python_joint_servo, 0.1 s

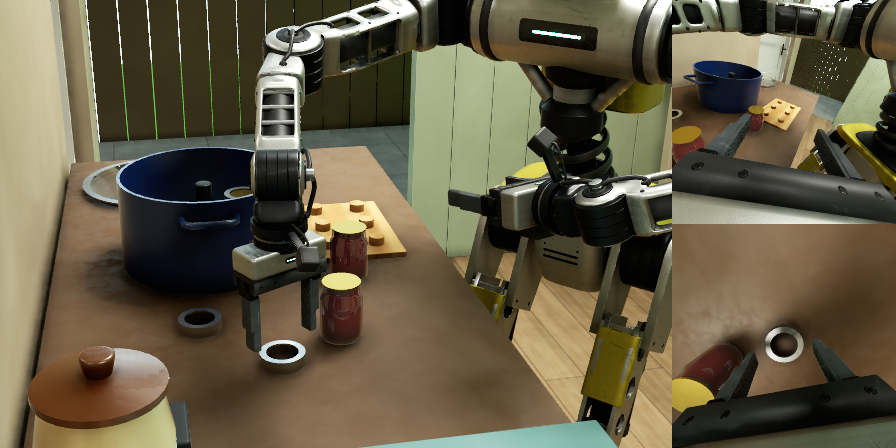R joints 83 18 -100 58 -89 75 -37, 561 -129 47, 0 0 -100, 98 -21 0, 76. L joints 80 51 -107 114 -10 43 -108, 304 9 192, -34 -93 -17, -94 34 0, 88. Torso joints 416. Base. Camera 1369 592 637, -73 -57 -38, -62 79 0
right.servo_j([1.440, 0.315, -1.753, 1.014, -1.556, 1.315, -0.649])
right.gripper.move(0.076)
left.servo_j([1.401, 0.889, -1.863, 1.985, -0.175, 0.749, -1.878])
left.gripper.move(0.088)
torso.move(0.416)
base.move(0.000, 0.000, 0.000)

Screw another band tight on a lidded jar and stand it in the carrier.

right.servo_j([1.409, 0.300, -1.760, 0.985, -1.567, 1.287, -0.657])
